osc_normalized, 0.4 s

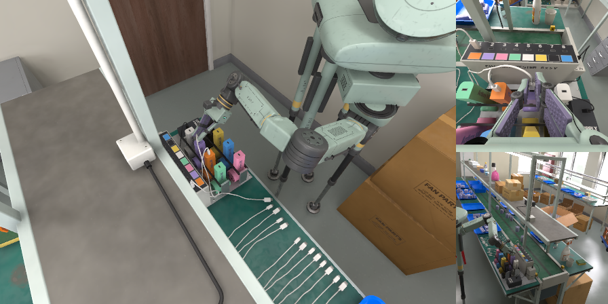R 258 -585 211, 47 -58 -67, -76 -65 3, 11. Base. Camera 831 -431 928, -57 -4 -82, -8 100 0

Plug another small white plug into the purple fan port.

[-0.010, 0.007, -0.021, -0.021, -0.039, 0.023, 1.00, 0.000, 0.000, 0.000]
